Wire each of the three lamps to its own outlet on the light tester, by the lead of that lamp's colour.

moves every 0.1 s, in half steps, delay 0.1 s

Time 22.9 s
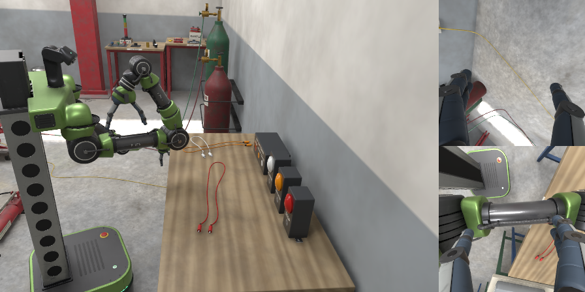C527 R418636558499600500587501549126t500425646i512574647m488574647e463659581 L431785757531588536420545460126t500575645i512426647m488426647e368722681

R498500499 L498498499
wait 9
R499496497 L499494497
R499488497e501492498 L498488499e502488501
R499476497e501480498 L498476499e502474501
R497464498e500468500 L500462500e503460502
R497452498e500456500 L498450499e503452502
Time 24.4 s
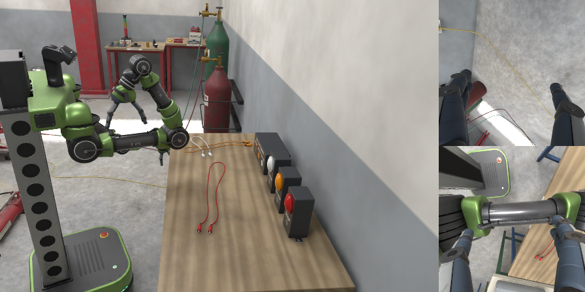C527 R418635558499600500587501549126t500425646i512574647m488574647e463657581 L431783757531588536420545460126t500575645i512426647m488426647e368721681

R497440498e500444500 L499438497e502446501
R499434497e500438500 L499432497e502442501
R499434497e500438500 L499432497e502440501
R499440497e500444500 L500436500e503440502
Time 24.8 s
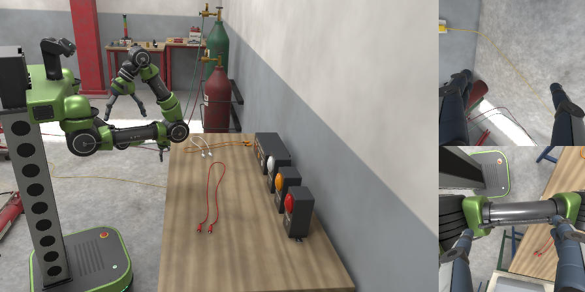C527 R418626557499600500587501549126t500425646i512574647m488574647e463648581 L431774757531588536420545460126t500575645i512426647m488426647e368714681

R498444499e500450500 L500442500e503442502
R498446499e500450500 L500444500e503444502
R498446499e500450500 L498446499e502444501
R498448499e500452500 L498446499e502442501
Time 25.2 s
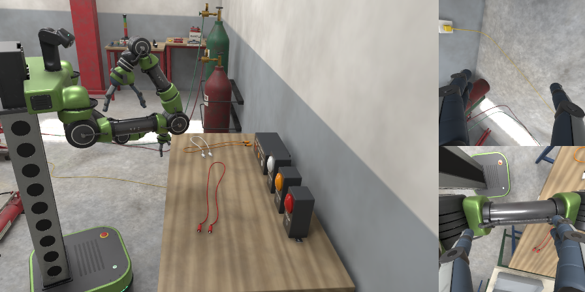C527 R418617557499600500587501549126t500425646i512574647m488574647e463639581 L431765757531588536420545460126t500575645i512426647m488426647e368705681

R497446498e500450500 L498444499e502442501
R498446496e500450500 L498444499e502442501
R498444496e500448500 L498442499e502442501
R499442497e500448500 L498442499e502442501
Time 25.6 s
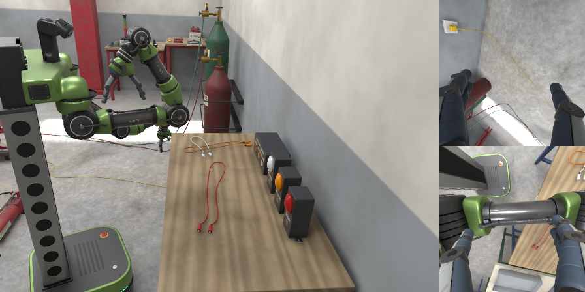C527 R418608558499600500587501549126t500425646i512574647m488574647e463631581 L431756757531588536420545460126t500575645i512426647m488426647e368696681

R498444499e500450500 L498444499e502442501
R498446499e500450500 L498444499e503442502
R498446499e500452500 L499444497e503442502
R499444497e500450500 L499442497e503442502
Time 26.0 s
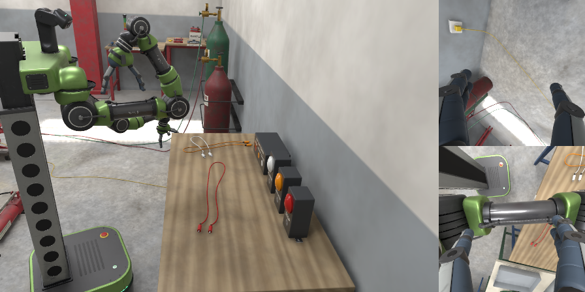C527 R418599558499600500587501549126t500425646i512574647m488574647e463622581 L431748757531588536420545460126t500575645i512426647m488426647e368687681

R499444497e500448500 L499442497e503442502
R498446496e500450500 L498444499e503442502
R497446498e500450500 L498444499e503442502
R497448498e500452500 L498446499e503442502
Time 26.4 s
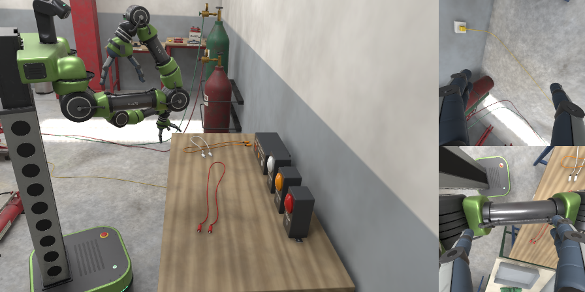C527 R418590557499600500587501549126t500425646i512574647m488574647e463613581 L431739757531588536420545460126t500575645i512426647m488426647e368679681

R498452499e500458500 L498450499e503442502
R498462499e498468499 L498462499e503446502
R499476497 L498474499e503460502
hold
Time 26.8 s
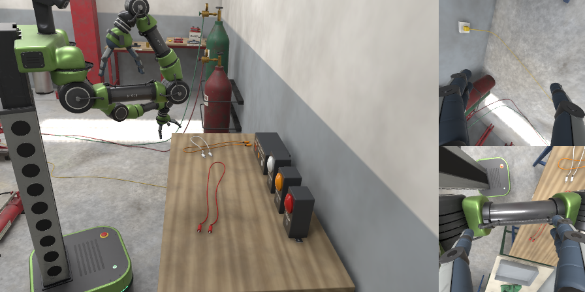C527 R418583558499600500587501549126t500425646i512574647m488574647e463605581 L431731757531588536420545460126t500575645i512426647m488426647e368670681

hold
hold
hold
L497492493500510500500t500496500i500504500m500504500
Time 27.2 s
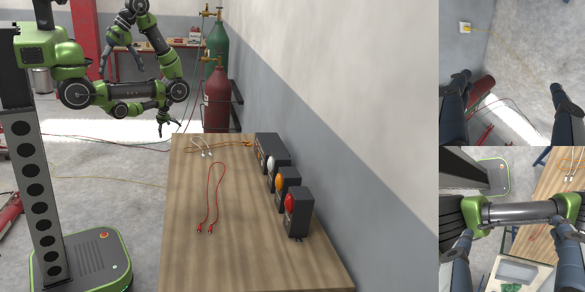C527 R418581557499600500587501549126t500425646i512574647m488574647e463604581 L431730757531588536420545460126t500575645i512426647m488426647e368667681

R497498498 L491488487497522501500t500488500i500512500m500512500
L485480476497542501500t500488500i500512500m500512500
L478470467494560501500t500489500i500511500m500511500
L472462458494574501500t500489500i500511500m500511500
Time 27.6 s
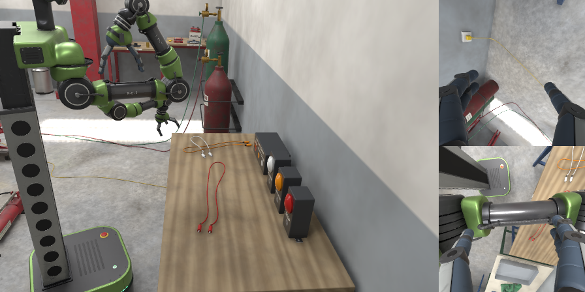C527 R418581558499600500587501549126t500425646i512574647m488574647e463604581 L430728755536588530415544471108t500563646i512438647m488438647e367669680

L471458453497582501500t500489500i500511500m500511500
L466456450500586500500t500489500i500511500m500511500
L466456450503588499500t500489499i500511498m500511498
L465454447503588499500t500489494i500511493m500511493
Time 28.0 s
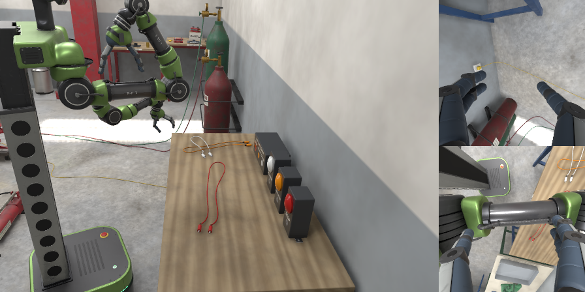C527 R418581558499600500587501549126t500425646i512574647m488574647e463604581 L426722747545589511411544510082t500550646i512451647m488451647e361675675

L468454446506590499500t500488489i500512488m500512488
L466454445508588498500t500488485i500512486m500512486
L465454447511588498500t500489489i500511490m500511490
L465452447514588497500t500489494i500511495m500511495
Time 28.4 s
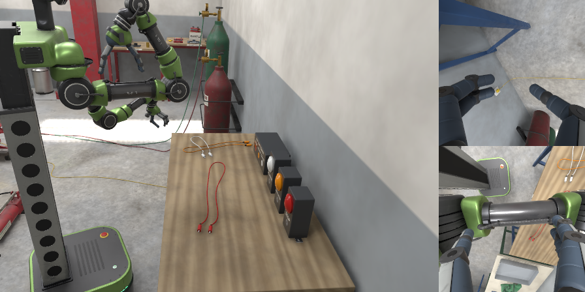C527 R418581558499600500587501549126t500425646i512574647m488574647e463604581 L421715738546588491426544552050t500535633i512468633m488468633e355679670

L467452448517588496500t500490498i500510499m500510499
L468454446518588497500t500494500i500505500m500505500
L470454447521588497500t500495500i500505500m500505500
L470456447521586497500t500497499i500502499m500502499
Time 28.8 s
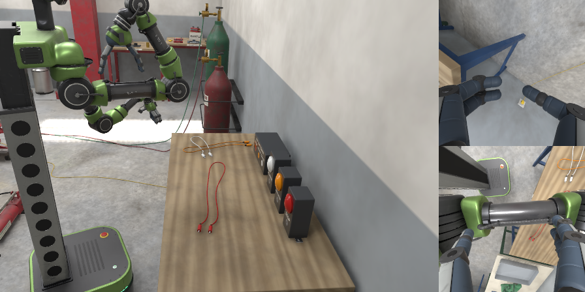C527 R418581558499600500587501549126t500425646i512574647m488574647e463604581 L415707730540589478460538583030t500524630i512477631m488477631e350683666

L470456447522586495500t500489494i500509496m500509496
L470456447524586496500t500496498i500503499m500503499
L471458446524586496500t500490495i500507497m500507497
L471460448525582497500t500504503i500497502m500497502
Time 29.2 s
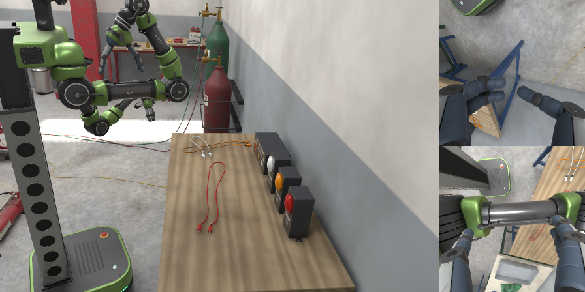C527 R418581558499600500587501549126t500425646i512574647m488574647e463604581 L410701721530592473505527596016t500517626i512483629m488483629e346686661

L472464451524578496500i500497502m500497502
L478470460521564497500
L483476470514546497500
L490486482508528498500
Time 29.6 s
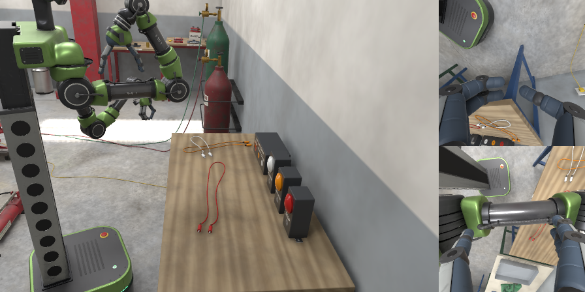C527 R418581557499600500587501549126t500425646i512574647m488574647e463604581 L406695714520595475544514589022t500520629i512481630m488481630e343687657

hold
hold
L498498499
hold
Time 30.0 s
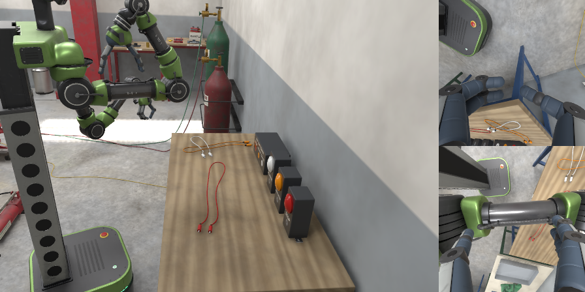C527 R418581558499600500587501549126t500425646i512574647m488574647e463604581 L406694713518595475551512585022t500520629i512481630m488481630e342688656

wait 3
L498496496
hold
hold
L498498499
hold
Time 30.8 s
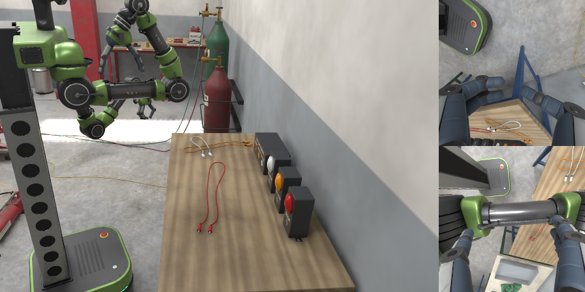C527 R418581557499600500587501549126t500425646i512574647m488574647e463604581 L405694712518595475551512585022t500520629i512481630m488481630e342688656

hold
B501499497
B504497488
B507494475
B511491461
B514488449
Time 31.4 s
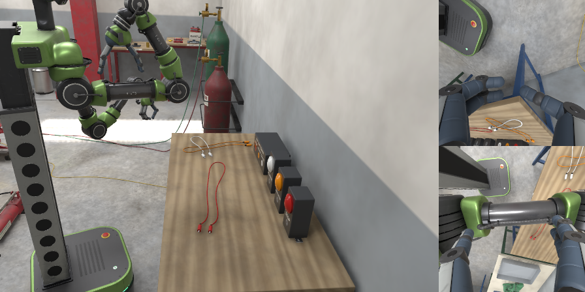C527 R418581555500600500589500546126t500425646i512574647m488574647e464604576 L412694710518595474554512583022t500520629i512481630m488481630e347688655

B517486440
B519484432
B521482427
B521481424
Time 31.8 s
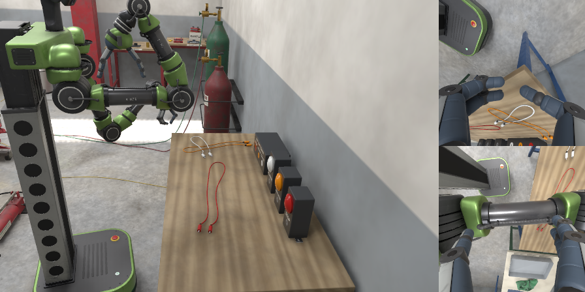C527 R423581538499600500596501530126t500425646i512574647m488574647e471604552 L443694693513595472568512573022t500520629i512481630m488481630e369688650

B521481424
B520482425
B519484430
B517486438
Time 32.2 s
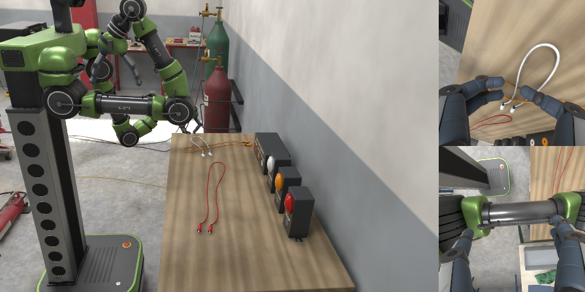C527 R423581516499600500600501507126t500425646i512574647m488574647e474604519 L478694662506595470582512555022t500520629i512481630m488481630e396688637

B515488447
B512490458
B509493470
B505496484
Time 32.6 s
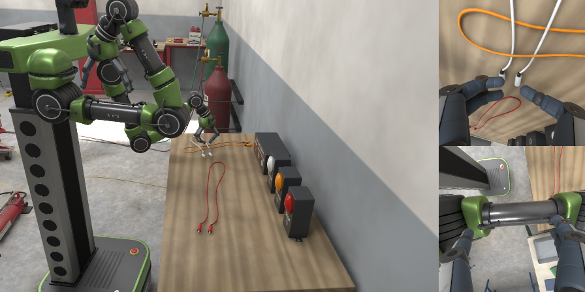C527 R421581501499600500600501491126t500425646i512574647m488574647e471604495 L498694636501595469590512541022t500520629i512481630m488481630e413688625

hold
hold
hold
hold
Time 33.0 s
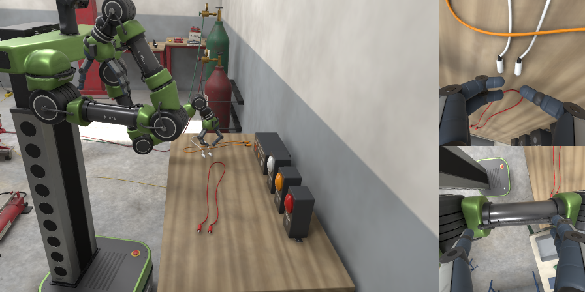C527 R420581498499600500599501488126t500425646i512574647m488574647e470604491 L501694631500595469591512539022t500520629i512481630m488481630e416688622

hold
hold
hold
hold
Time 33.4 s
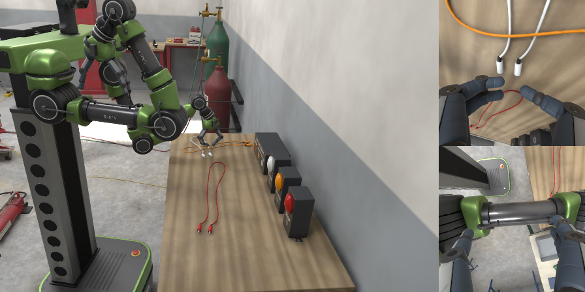C527 R420581498499600500599501488126t500425646i512574647m488574647e470604491 L501694631500595469591512539022t500520629i512481630m488481630e416688622

hold
L499510502
L500524504
L499542509
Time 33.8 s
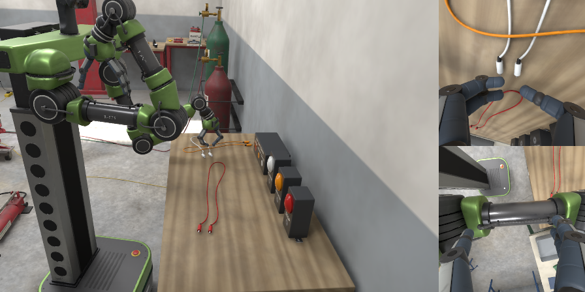C527 R420581498499600500599501488126t500425646i512574647m488574647e470604491 L501695631500595469591512539022t500520629i512481630m488481630e416688622

L500554512501498498500
L499554509
L498550506
L498536503
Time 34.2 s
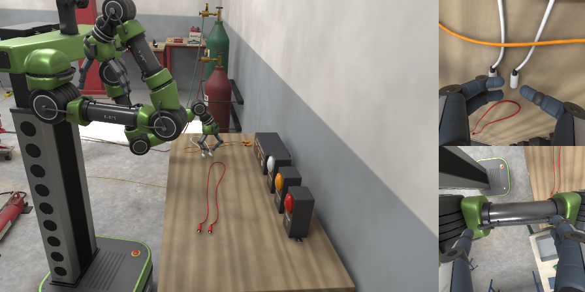C527 R420581498499600500599501488126t500425646i512574647m488574647e470604491 L501703633501595469591512540022t500520629i512481630m488481630e412689622

L499526502
hold
L498508499
hold
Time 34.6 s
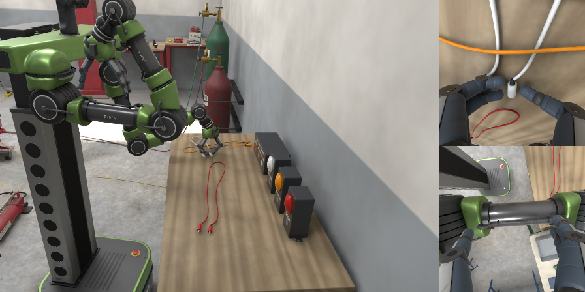C527 R420581498499600500599501488126t500425646i512574647m488574647e470604491 L501707633501595469591512540022t500520629i512481630m488481630e410689621

hold
hold
hold
hold
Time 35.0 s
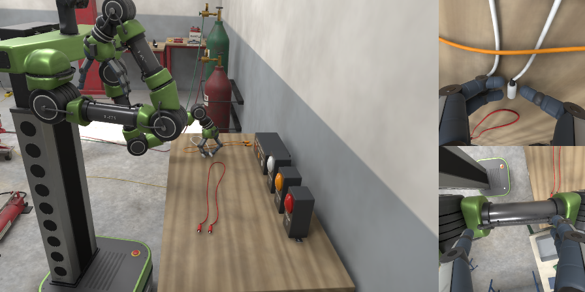C527 R420581498499600500599501488126t500425646i512574647m488574647e470604491 L501707633501595470591511540022t500520629i512481630m488481630e410689621

Lt500496500i500505500m500505500
hold
Lt500496500i500505500m500505500
Lt500496501i500505500m500505500
Lt500496500i500505500m500505500
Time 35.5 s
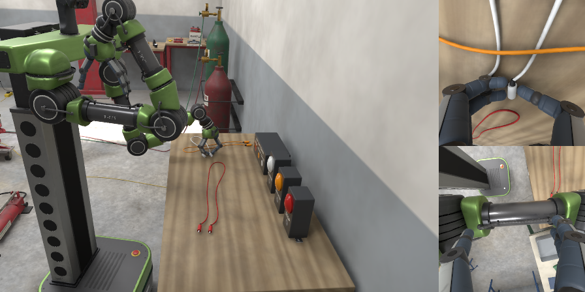C527 R420581498499600500599501488126t500425646i512574647m488574647e470604491 L501707633501595469591512540013t500516629i512486630m488486630e410689621

Lt500496500i500505500m500505500
Lt500495500i500505500m500502500
Lt500496498i500503499m500503498
Lt500486491i500511494m500512494
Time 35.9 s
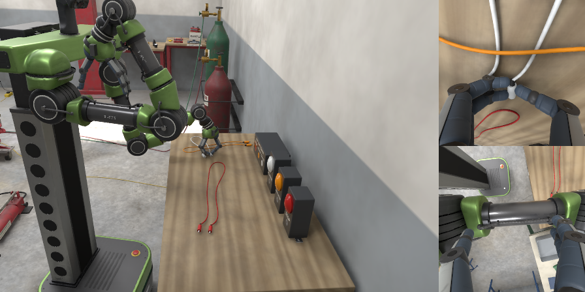C527 R420581498499600500599501488126t500425646i512574647m488574647e470604491 L501707633501595469591512540007t500513630i512489631m488488631e410689621

Lt500479482i500518488m500519488
Lt500478481i500520486m500521486
Lt500480484
hold
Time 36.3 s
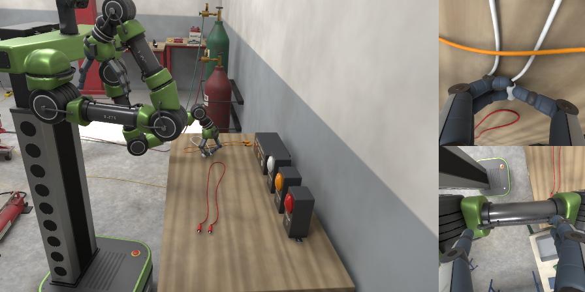C527 R420581498499600500599501488126t500425646i512574647m488574647e470604491 L501707633501595469591512540003t500509626i512489631m488488632e410689621

hold
hold
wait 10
L497492501
L500482500
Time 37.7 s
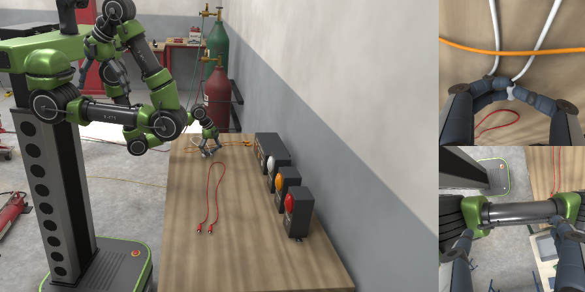C527 R420581498499600500599501488126t500425646i512574647m488574647e470604491 L501707633501595469591512540003t500509626i512489631m488488632e410689621

L506464494500492500500
L517446485501482503500
L536434466502466504500
L559428448503448507500
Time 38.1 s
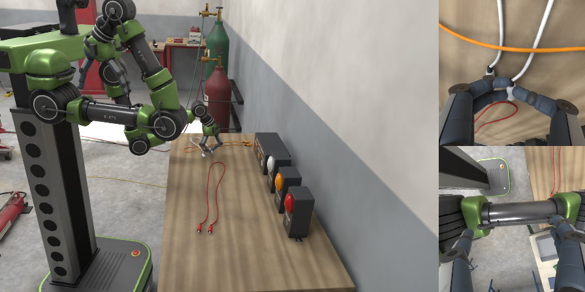C527 R420581498499600500599501488126t500425646i512574647m488574647e470604491 L503702632502595470589512545003t500509626i512490631m488488632e412689621

L582436427502434508500
L598450413504424509500t500483487i500518488m500520487
L608468405505418510500t500481485i500519486m500521485
L612482403506416509500
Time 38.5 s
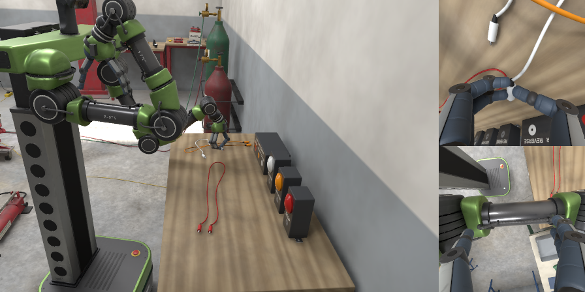C527 R420581498499600500599501488126t500425646i512574647m488574647e470604491 L516693621508596473567515573003t500509626i512490631m488488632e426685619

L614496404508414505500
L613508408512416500500t500482486i500518487m500520486
L610522421515422495500t500485490i500516490m500518489
L603530435517432492500t500484489i500516489
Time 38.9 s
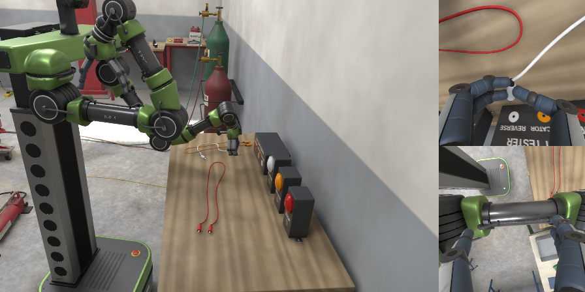C527 R420581498499600500599501488126t500425646i512574647m488574647e470604491 L535693606515597483526513596003t500509626i512490631m488488632e443675610

L593534458513448491500t500482487i500517488m500520487
L582530476510466492500t500481484i500519486m500521485
L562522492
L542514498t500481485
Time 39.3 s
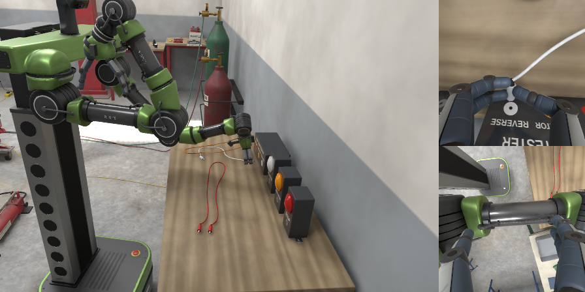C527 R420581498499600500599501488126t500425646i512574647m488574647e470604491 L550698600521598495499505600003t500509626i512491631m488488632e455665602

hold
L509502501
hold
hold
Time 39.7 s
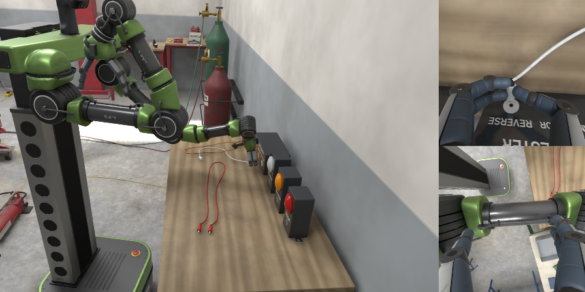C527 R420581498499600500599501488126t500425646i512574647m488574647e470604491 L554700600522597496497505600003t500509626i512491631m488488632e459661601

hold
hold
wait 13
L504498500500496504500
L511496502499494509500
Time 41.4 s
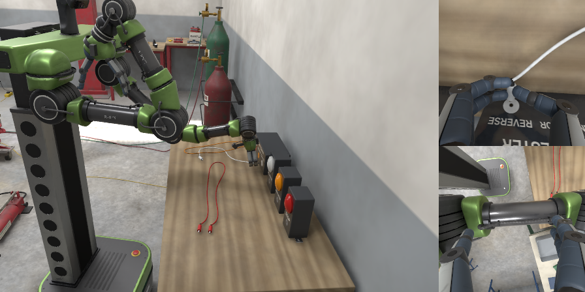C527 R420581498499600500599501488126t500425646i512574647m488574647e470604491 L554700600522597496497505600003t500509626i512491631m488488632e459661601

L519496503498494511500
L521498504498494511500
L524496503499496509500
L523496505
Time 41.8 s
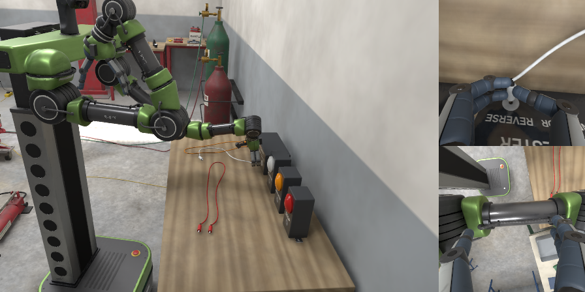C527 R420581498499600500599501488126t500425646i512574647m488574647e470604491 L557700600517598496494505600003t500509626i512491631m488488632e464655601

L521496504500498504500
L524496503
L524496503499500502500
L526496504
